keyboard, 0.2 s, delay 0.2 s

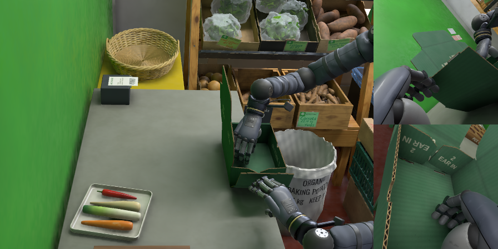R 255 936 1352, 0 100 1, -42 1 -91, 52, tips 15 13 125, 21 81 125, 4 80 125, -13 81 122, -27 83 109. L 262 877 1057, -41 59 70, 29 81 -51, 62, tips 15 -9 125, 21 -85 125, 4 -86 125, -12 -86 122, -28 -88 109. Base. Camera 954, 3 52 85, 100 -5 0

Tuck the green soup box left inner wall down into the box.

R> z2 L> a3 r13 w31 e2
